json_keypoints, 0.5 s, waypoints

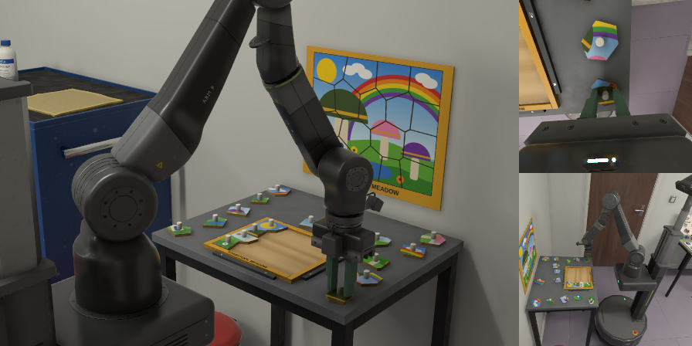R 403 -218 823, 0 0 -100, 0 -100 0, 27. Base. Camera -597 -908 1454, 70 63 -32, 67 -74 1
{"arm": {"points": [402.8, -218.3, 942.5, 402.6, -194.7, 822.6, 402.6, -241.8, 822.5]}, "base": [0.0, 0.0, 0.000]}

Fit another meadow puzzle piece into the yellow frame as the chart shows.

{"arm": {"points": [403.3, -217.9, 943.3, 402.7, -207.8, 823.3, 402.7, -227.9, 823.3]}}
